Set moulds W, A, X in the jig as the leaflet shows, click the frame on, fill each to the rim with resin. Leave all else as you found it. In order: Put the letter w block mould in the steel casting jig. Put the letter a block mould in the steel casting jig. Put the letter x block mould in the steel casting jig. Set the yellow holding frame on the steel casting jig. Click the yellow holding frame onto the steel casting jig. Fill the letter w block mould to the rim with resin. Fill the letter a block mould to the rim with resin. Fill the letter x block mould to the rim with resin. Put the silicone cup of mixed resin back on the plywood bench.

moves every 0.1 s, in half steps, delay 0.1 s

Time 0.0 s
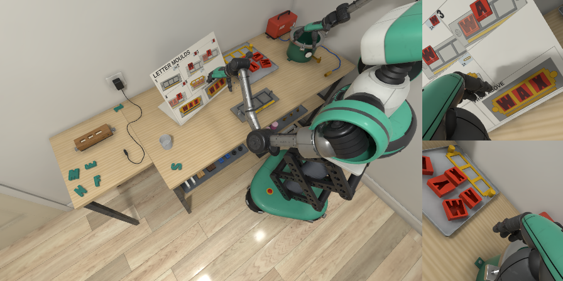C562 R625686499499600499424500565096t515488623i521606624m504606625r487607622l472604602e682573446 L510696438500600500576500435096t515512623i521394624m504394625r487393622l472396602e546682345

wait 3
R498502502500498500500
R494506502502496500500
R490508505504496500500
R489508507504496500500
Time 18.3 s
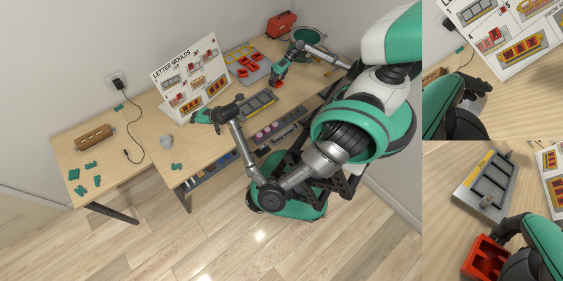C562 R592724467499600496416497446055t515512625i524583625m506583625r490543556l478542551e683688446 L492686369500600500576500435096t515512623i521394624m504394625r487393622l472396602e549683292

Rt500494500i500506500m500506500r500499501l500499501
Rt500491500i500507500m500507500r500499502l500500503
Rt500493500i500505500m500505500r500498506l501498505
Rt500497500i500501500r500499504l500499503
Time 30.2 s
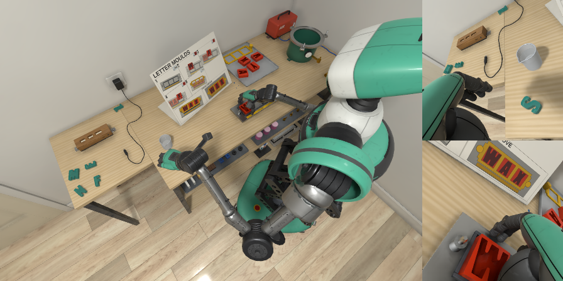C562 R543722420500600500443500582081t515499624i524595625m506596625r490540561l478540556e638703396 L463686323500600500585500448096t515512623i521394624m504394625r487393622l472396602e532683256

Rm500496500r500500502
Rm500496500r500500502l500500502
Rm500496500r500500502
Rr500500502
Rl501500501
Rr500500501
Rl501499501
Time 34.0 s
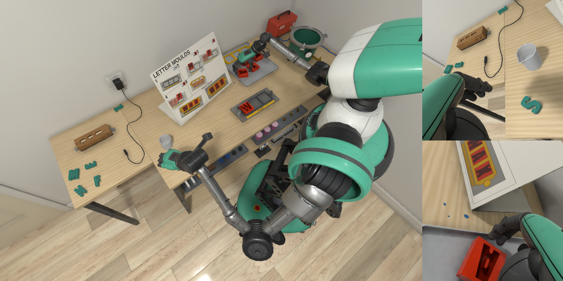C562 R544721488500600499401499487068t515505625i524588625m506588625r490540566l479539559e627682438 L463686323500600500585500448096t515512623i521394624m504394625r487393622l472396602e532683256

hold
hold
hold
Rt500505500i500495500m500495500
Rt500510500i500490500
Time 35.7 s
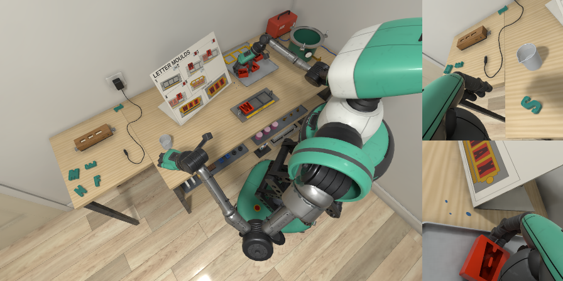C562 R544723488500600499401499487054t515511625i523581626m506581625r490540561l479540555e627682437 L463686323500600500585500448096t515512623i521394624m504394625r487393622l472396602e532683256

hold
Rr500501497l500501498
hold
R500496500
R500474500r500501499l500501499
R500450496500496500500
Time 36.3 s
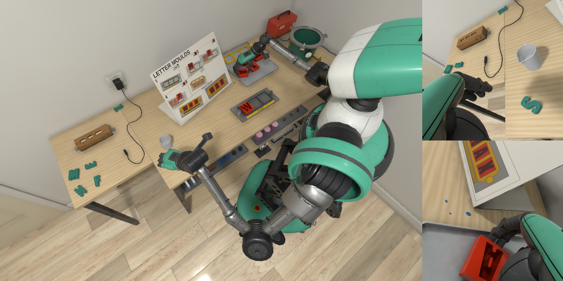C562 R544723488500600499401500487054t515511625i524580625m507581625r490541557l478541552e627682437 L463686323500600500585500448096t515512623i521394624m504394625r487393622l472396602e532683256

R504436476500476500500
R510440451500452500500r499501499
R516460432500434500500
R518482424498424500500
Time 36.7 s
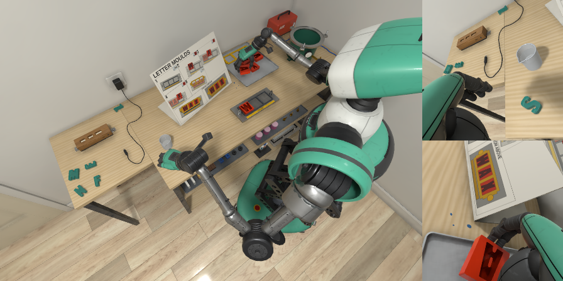C562 R544712483500600500404500471054t515511625i524580625m507581625r490542556l478542551e628680440 L463686323500600500585500448096t515512623i521394624m504394625r487393622l472396602e532683256

R517496420498420498500
R515496420498420500500
R515496420498420500500
R517496420498420500500e500478518
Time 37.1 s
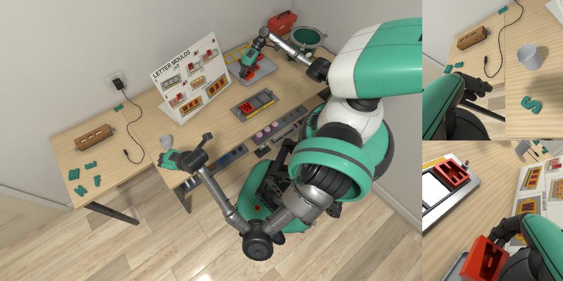C562 R548710468499600500432500427054t515511625i524580625m507581625r490542556l478542551e627679441 L463686323500600500585500448096t515512623i521394624m504394625r487393622l472396602e532683256

R517498420498420498500e507464530
R519498420498422498500e505456532
R517498420498422498500e496460526
R517496420498422500500e488460525
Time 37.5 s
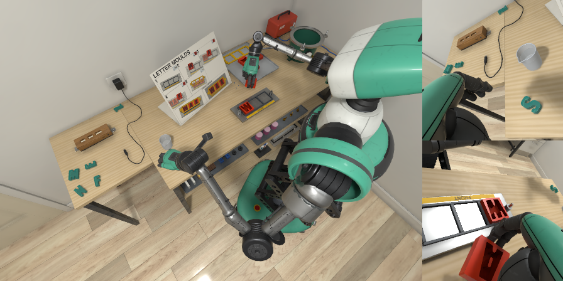C562 R551710452500600501480501402054t515511625i524580625m507581625r490542556l478542551e628673445 L464686323500600500585500448096t515512623i521394624m504394625r487393622l472396602e532683256

R517498420498420500500e482464522
R518498422498422500500e475466518
R514506433498432498500e475472514
R514516447498448498500e477478510
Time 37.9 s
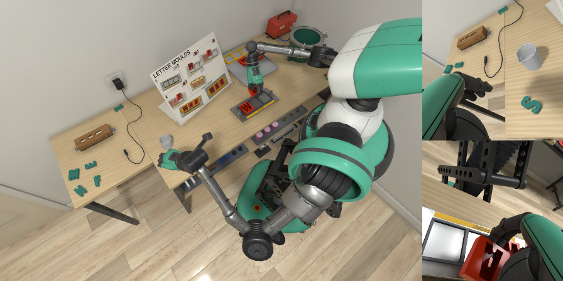C562 R555709436499600501534501406054t515511625i524580625m507581625r490542556l478542551e625665450 L463686323500600500585500448096t515512623i521394624m504394625r487393622l472396602e532683256

R507524467498470498500e485482507
R503526486498486500500e493486507
R502520498e498492504
hold
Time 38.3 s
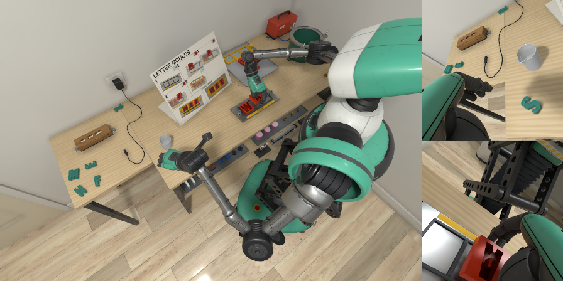C562 R556713429500600500557500418054t515511625i524580625m507581625r490542556l478542551e621662451 L463686323500600500585500448096t515512623i521394624m504394625r487393622l472396602e532683256

hold
hold
hold
R498502498504500496500
R498506496507500489500
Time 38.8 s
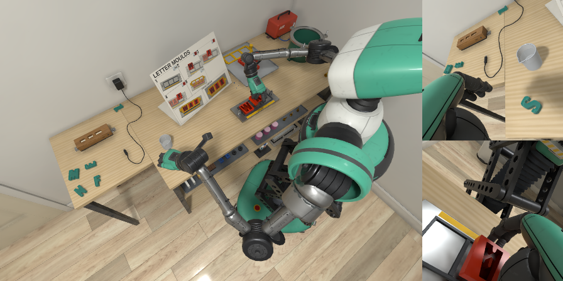C562 R557714429500600500557500418054t515511625i524580625m507581625r490542556l478542551e621661452 L463686323500600500585500448096t515512623i521394624m504394625r487393622l472396602e532683256

R497508492511500485500
R497510492511500485500e474498498
R498512494509500489500e478494500
R500516498505500494500e486494501
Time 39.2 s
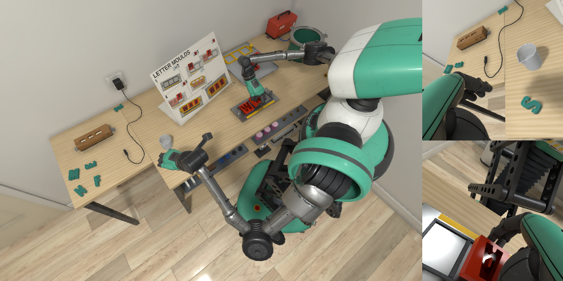C562 R556716428507600505557500418054t515511625i524580625m507581625r490542556l478542551e617662451 L463686323500600500585500448096t515512623i521394624m504394625r487393622l472396602e532683256

R500514498e494498499
R502514500
R500510500
R500510498
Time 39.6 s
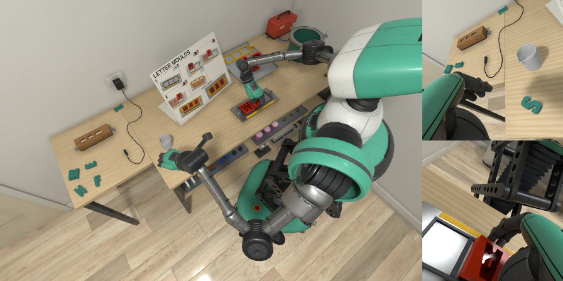C562 R556719428511599508557500418054t515511625i524580625m507581625r490542556l478542551e615661450 L463686323500600500585500448096t515512623i521394624m504394625r487393622l472396602e532683256

R496506496498500502500
R496504496497500506500
R498504498493500511500
R500506500491500513500
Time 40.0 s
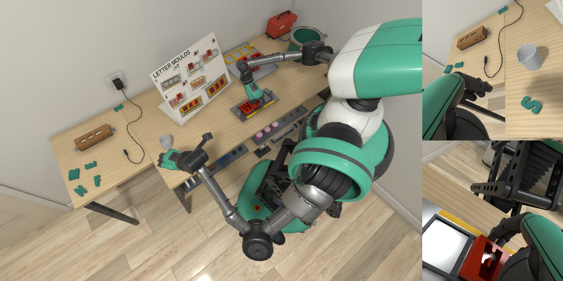C562 R556720427510599507557500418054t516511625i524580625m507580625r490542556l478542551e615662450 L464686323500600500585500448096t515512623i521394624m504394625r487393622l472396602e532683256

R502506502491500515500
R502508502493500513500t500511499i499495499m499496499r500501500
R502508502495500508500t500504500i500498500m500499500
Rt500499500i500501500m500501500r500499500
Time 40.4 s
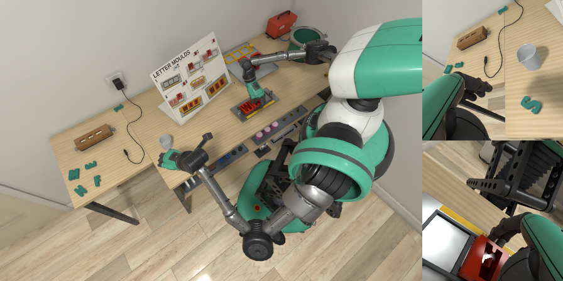C562 R556721427501600501557500418054t516511625i524580625m507580625r490542556l478542551e619662451 L464686323500600500585500448096t515512623i521394624m504394625r487393622l472396602e532683256

Rt500499500i500502500r500499500
Rt500499500i500502500m500503501
Rt500498500i500503500m500503501
Rt500495500i500506500m500508501r500500501l500499501
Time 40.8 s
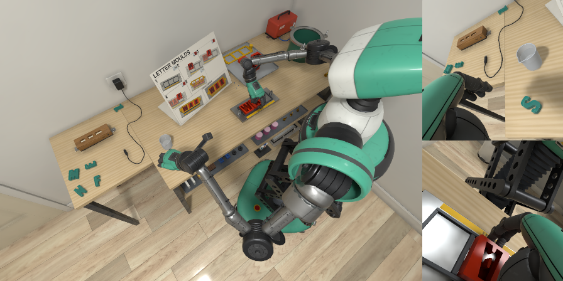C562 R556721427500600499557500418058t517508625i524582625m507581624r490542556l478542551e620662451 L464686323500600500585500448096t515512623i521394624m504394625r487393622l472396602e532683256

Rt499491499i500509500m499514501r500498503l500498504
Rt498491499m499516501r500499506l500499503
Rt499496500i499504500m499510501r500499504l501498504
Rt499501500m499500500r500500503l501498503
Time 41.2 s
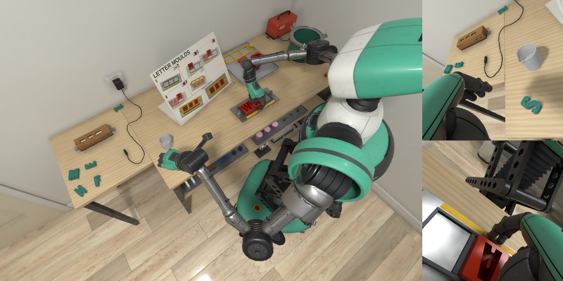C562 R556722427500600499557500418076t516501624i525590625m507593625r490540559l478540554e620662451 L463687323500600500585500448096t515512623i521394624m504394625r487393622l472396602e532683256

Rm500497500r500500502l501499503
Rt500502500m500497500r500500502
Rr500500502l501500502
Rm500499500r500500502l500500502
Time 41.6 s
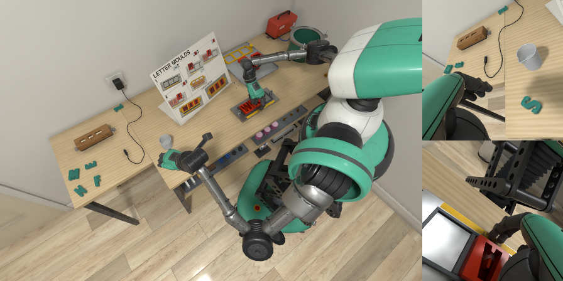C562 R556722427500600500557500418075t515501624i524591625m506593625r490540563l479539557e620662451 L463686323500600500585500448096t515512623i521394624m504394625r487393622l472396602e532683256

Rr500500502
R500486500t500502500i500499500r500500502
R500462500500502500500t500507500i500497500m500497500r500500501l500501500
R499442510500516500500t500503500i500498500m500498500
R498436524500538500500t500504500i500498500m500498500
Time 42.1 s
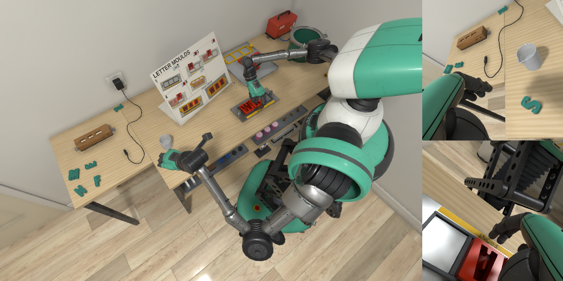C562 R556717428500600500556500417070t515505624i524590625m506591625r490540566l478539559e621661452 L463686323500600500585500448096t515512623i521394624m504394625r487393622l472396602e532683256

R497452540500560500500t500499500m500498500
R496476549500572500500
R496494552500578500500
R496500552500580500500e559472505
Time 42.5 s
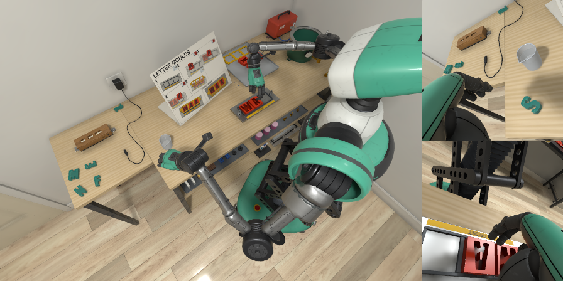C562 R555709436500600500517500402068t515505624i524589625m506589625r490540566l478539559e628656454 L464686323500600500585500448096t515512623i521394624m504394625r487393622l472396602e532683256

R496500552500580500500
R496498552500580502500
R496498552502580502500
R497500554502580502500
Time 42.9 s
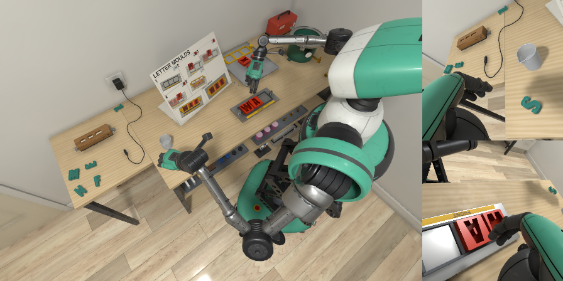C562 R554709445500600500469500405068t515505624i524589625m506588625r490540566l478539559e639651455 L463686323500600500585500448096t515512623i521394624m504394625r487393622l472396602e532683256

R496500552502580502500
R496500552500580500500
R496498550500580500500
R496498552502580502500
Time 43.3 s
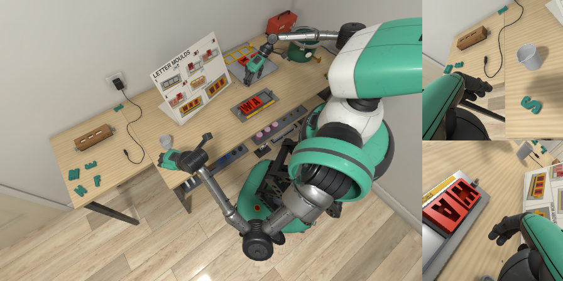C562 R553709457501600499418500442068t515505624i524589625m506588625r490540566l478539559e649644454 L464686323500600500585500448096t515512623i521394624m504394625r487393622l472396602e532683256

R496500550502580502500
R496500550502580502500
R496500550502578500500
R496500552502578500500
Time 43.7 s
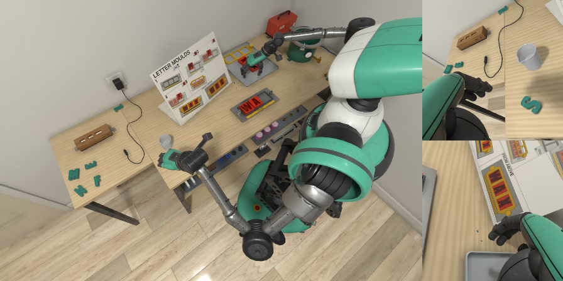C562 R552708468500600500400500495068t515505624i524589625m506588625r490540566l478539559e655639453 L464686323500600500585500448096t515512623i521394624m504394625r487393622l472396602e532683256

R494500551502580500500
R496500550502580500500
R494498551502580500500
R494498553504580500500
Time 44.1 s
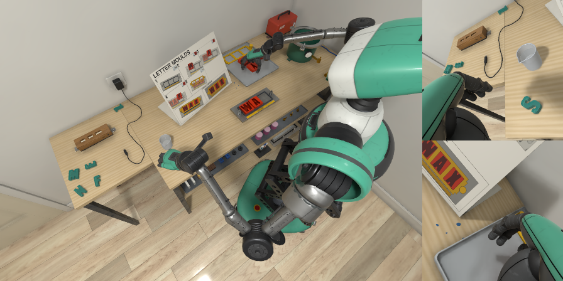C562 R552708478500600499412501548068t515505624i524589625m506588625r490540566l478539559e655639453 L464686323500600500585500448096t515512623i521394624m504394625r487393622l472396602e532683256

R494500553504582500500e463532509
R494500553504582500500
R494498553502580500500
R496498552502580498500
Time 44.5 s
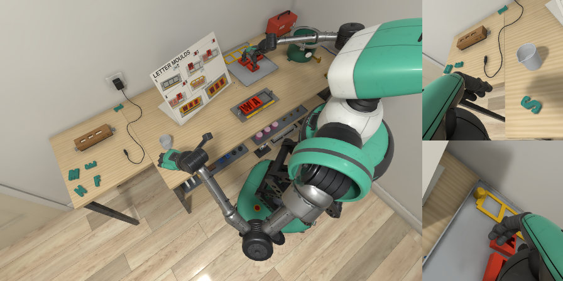C562 R550708489499600499451500587068t515505624i524589625m506588625r490540566l478539559e648645454 L464686323500600500585500448096t515512623i521394624m504394625r487393622l472396602e532683256

R496500552502580498500
R494500551502582498500
R494498551502582498500
R494498549502580496500
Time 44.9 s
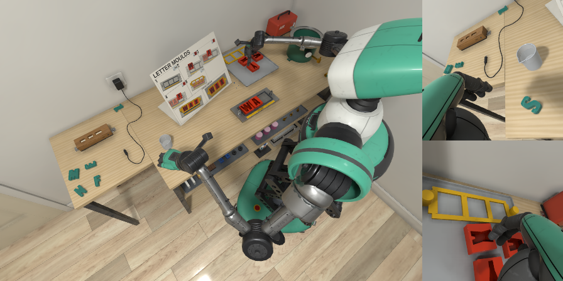C562 R549708500499600499505501600068t515505624i524589625m506588625r490540566l478539559e635654455 L464686323500600500585500448096t515512623i521394624m504394625r487393622l472396602e532683256

R494498551502580496500e395514489
R494500551502580498500e386502483
R496504547502574498500
R497514536502562498500
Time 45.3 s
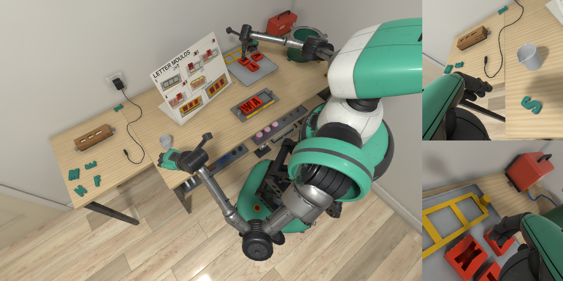C562 R548708510499600499557501582068t515505624i524589625m506588625r490540566l478539559e615657452 L463686323500600500585500448096t515512623i521394624m504394625r487393622l472396602e532683256

R498524522502542498500
R499528508502522498500
R500524502
hold
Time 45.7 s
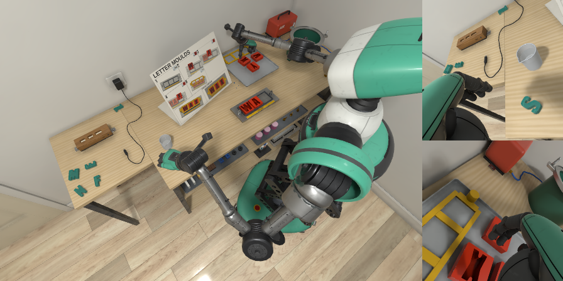C562 R548713515500600500576500565068t515505624i524589625m506588625r490540566l478539559e598656447 L463687323500600500585500448096t515512623i521394624m504394625r487393622l472396602e532683256

hold
hold
hold
R500508500
R500518500
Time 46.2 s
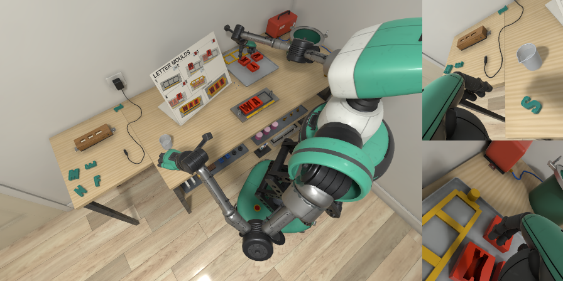C562 R548714515500600500576500565068t515505624i524589625m506588625r490540566l478539559e597656447 L463686323500600500585500448096t515512623i521394624m504394625r487393622l472396602e532683256

R500528498
R500530498
R500530500
R502526500
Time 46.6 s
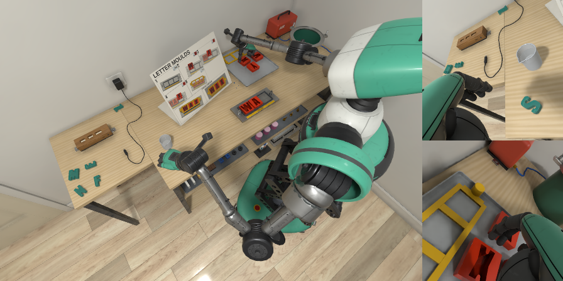C562 R548720515500600500576500565068t515505624i524589625m506588625r490540566l478539559e595657446 L463686323500600500585500448096t515512623i521394624m504394625r487393622l472396602e532683256

R500522500500498500500
R500516500
R500508500
hold
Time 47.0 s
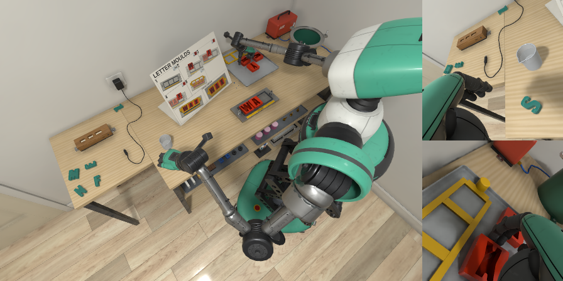C562 R548724515500600500576500565068t515505624i524589625m506588625r490540566l478539559e593658444 L463686323500600500585500448096t515512623i521394624m504394625r487393622l472396602e532683256

hold
Rt500504500i500497500m500497500
Rt500506500i500491500m500492500
Ri500495500m500495500
Rt500505500i500495500m500495500
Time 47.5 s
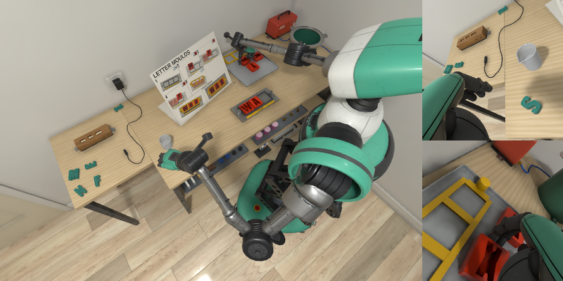C562 R548724515500600500576500565059t515509624i524583625m506584625r490540566l478539559e593658444 L463686323500600500585500448096t515512623i521394624m504394625r487393622l472396602e532683256

Rt500501500i500499500m500499500
Rt500506500i500497500m500497500r500500499
Rt500511500i500495500m500495499r500500497l501500497
Rt500514499i500493500m500494499
Rr500500497
Rt501514499i499492500m500493499r500500497l501500498
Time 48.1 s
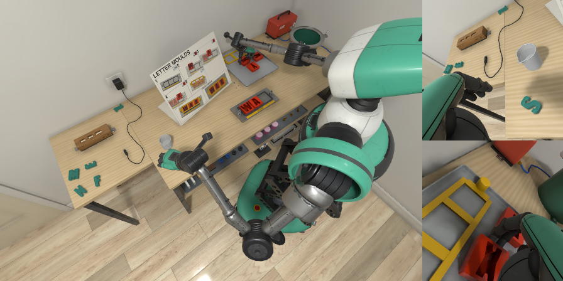C562 R548724515500600500576500565055t515512624i524582626m506582625r490540563l479539557e593658444 L463686323500600500585500448096t515512623i521394624m504394625r487393622l472396602e532683256

Ri499492499l501500498
Rr500500497l500500498
hold
Rr500501497l500500498
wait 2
R500474500r500501498l500501498
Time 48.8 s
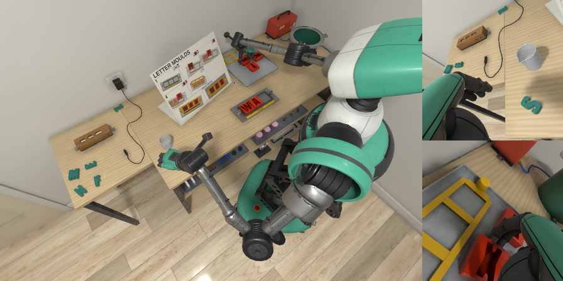C562 R548724515500600500576500565054t515512624i524581625m506581625r490541558l479540553e593658444 L463686323500600500585500448096t515512623i521394624m504394625r487393622l472396602e532683256

R500450498500496500500
R503440490500480500500
R508448477500462500500r499501499l500501499
R511460467500444500500e611500535
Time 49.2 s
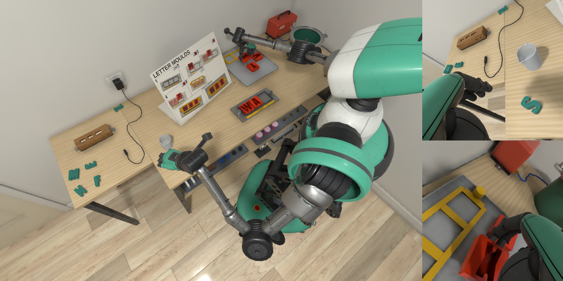C562 R548715513500600500570500572054t515512625i524581625m506581625r490541556l478541551e600658447 L463687323500600500585500448096t515512623i521394624m504394625r487393622l472396602e532683256

R513478459498430500500
R514492455498422500500
R512498453498420500500
R512498453498420500500
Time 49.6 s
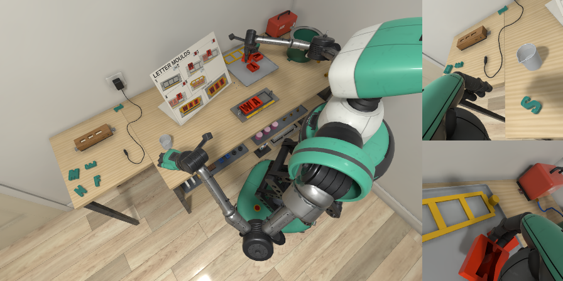C562 R551711505500600501528499596054t515512625i524581625m506581625r490542556l478541551e623658453 L464686323500600500585500448096t515512623i521394624m504394625r487393622l472396602e532683256

R512500453498420500500
R512498455498418500500
R512498455498418500500
R512496455498418500500
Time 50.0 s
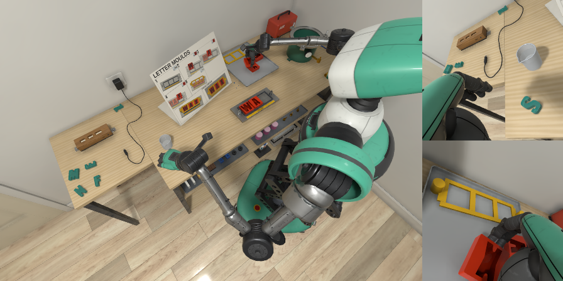C562 R553711496501600501473499596054t515512625i524581625m506581625r490542556l478541551e642651454 L463686323500600500585500448096t515512623i521394624m504394625r487393622l472396602e532683256

R514498455496420500500
R512498455496420500500
R512498455498420502500
R512496455498418502500
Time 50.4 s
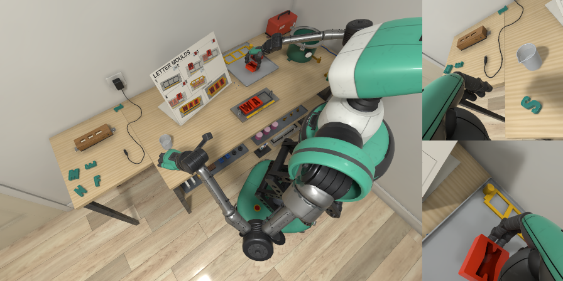C562 R556711486501600500426501568054t515512625i524581625m506581625r490542556l478541551e654640453 L464686323500600500585500448096t515512623i521394624m504394625r487393622l472396602e532683256

R514496455498418502500
R512496457498420502500
R512498457498420502500
R510498457498420500500
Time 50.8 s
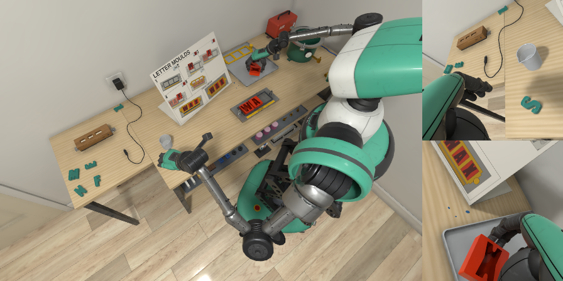C562 R559710477501600501402500518054t515512625i524581625m506581625r490542556l478541551e659634451 L464686323500600500585500448096t515512623i521394624m504394625r487393622l472396602e532683256

R510498455498418500500t502514499r500501500
R510496455498418500500
R510496455498420502500
R510496455498420502500
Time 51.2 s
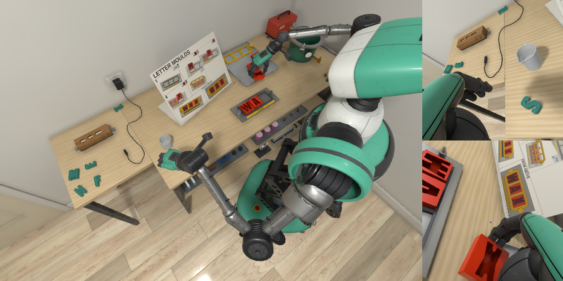C562 R562710467501600501407501463054t516512625i524581625m506581625r490543556l478541551e658635452 L463686323500600500585500448096t515512623i521394624m504394625r487393622l472396602e532683256

R512498455498420500500
R510498455498418498500e463532511
R510498455498418498500e463532509
R510498455498420500500
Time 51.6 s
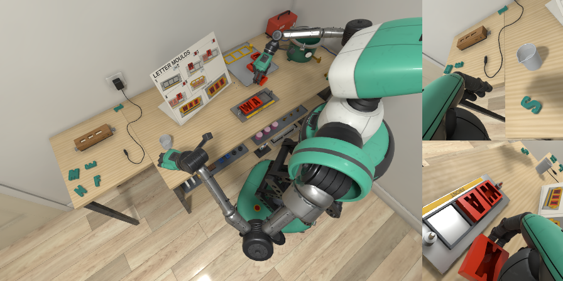C562 R564709458500600501442501419054t516512625i524581625m506581625r490543556l478541551e653641453 L464686323500600500585500448096t515512623i521394624m504394625r487393622l472396602e532683256

R512498455498420500500
R510498455498420500500
R510498455500418498500
R510498455500418498500
